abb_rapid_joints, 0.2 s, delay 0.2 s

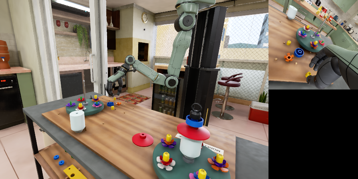R joints 19 3 119 17 -88 -25, 544 -82 61, 0 0 -100, 98 18 0, 26, tips 20 34 149, 31 79 150, 8 78 150, -14 49 80. Torso joints 715. Base. Camera 725 826 345, -33 -91 -26, -94 33 3
MoveAbsJ [19.5,2.6,118.8,17.3,-88.3,-24.9], vmax, fine, tool0;
g_MoveTo 26.1;
Set_thumb [19.5,33.5,148.7];
Set_index [30.6,78.9,149.5];
Set_middle [8.2,78.5,149.9];
Set_ring [-13.6,48.6,79.9];
Set_torso [715.3];
Set_base [0.0,0.0,0.0];

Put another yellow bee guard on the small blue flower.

MoveAbsJ [19.2,1.1,116.4,16.0,-83.8,-23.9], vmax, fine, tool0;
g_MoveTo 16.7;
Set_thumb [19.5,38.5,148.7];
Set_index [30.6,74.9,149.6];
Set_middle [8.2,73.5,149.8];
Set_ring [-13.6,48.6,79.4];
Set_base [0.1,0.0,0.0];
